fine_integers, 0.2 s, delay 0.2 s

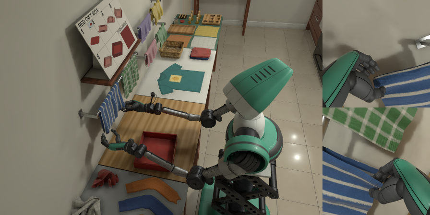R 774 -93 263, 70 69 17, 71 -68 -18, 11, tips 15 33 125, 21 58 126, 4 60 125, -12 60 122, -28 63 109. L 779 132 261, 71 -68 17, -70 -69 19, 40, tips 15 -19 124, 21 -74 126, 4 -74 125, -12 -74 122, -27 -77 109. Base. Camera 189 922 1303, 23 -69 -68, -96 -26 -6
77417,-9278,26288,-15940,-4890,-17583,1076,1526,3294,12475,2122,5776,12579,449,5964,12545,-1235,6015,12182,-2811,6289,10948,77912,13202,26109,15985,-4691,17635,3971,1522,-1913,12402,2096,-7373,12553,421,-7396,12516,-1213,-7433,12191,-2715,-7680,10943,0,0,0

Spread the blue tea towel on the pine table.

77422,-9282,26329,-15932,-4897,-17596,0,1531,4192,12479,2127,4742,12506,449,5160,12553,-1238,5101,12189,-2750,5330,10954,77633,13892,26158,15988,-4687,17623,4019,1538,-1834,12456,2088,-7430,12519,418,-7393,12520,-1211,-7431,12194,-2717,-7676,10945,5,3,-1
